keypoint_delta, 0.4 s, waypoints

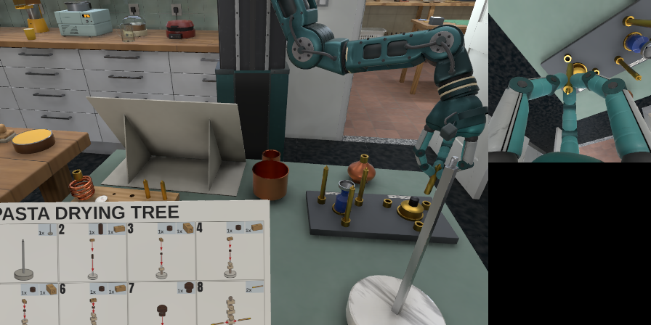R 394 350 553, -1 100 0, -38 -1 93, 5, tips 0 -12 150, 9 5 150, -10 6 150. Base. Camera 550, 0 51 86, 100 1 0

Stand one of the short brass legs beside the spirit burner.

R515582517511500494494500506t500521487i475485479m525484479
